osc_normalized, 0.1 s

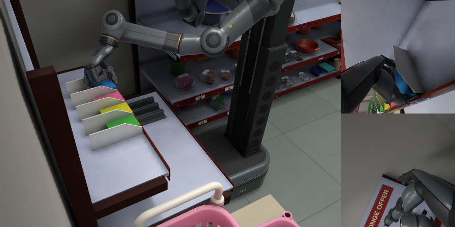R 545 -86 554, 70 70 15, 71 -67 -20, 96, tips 17 -13 122, 29 106 124, 6 107 125, -18 107 121. L 706 139 260, -5 48 -88, -97 -22 -7, 55, tips 17 1 123, 28 -97 125, 6 -44 74, -13 -41 65. Camera 884 1040 898, -33 -68 -65, -90 43 0

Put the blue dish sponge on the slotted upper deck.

[0.000, 0.000, 0.000, 0.000, 0.000, 0.000, -1.00, 0.000, 0.000, 0.000, 0.000, 0.000, 0.000, 0.000, 0.000, 0.000, 0.000, 0.000, 0.000, -0.002, -0.003, -0.005, 0.000, 0.000, 0.000, -0.08, 0.000, 0.000, 0.000, 0.000, 0.000, 0.000, 0.000, 0.000, 0.000, 0.000, 0.000, 0.000]
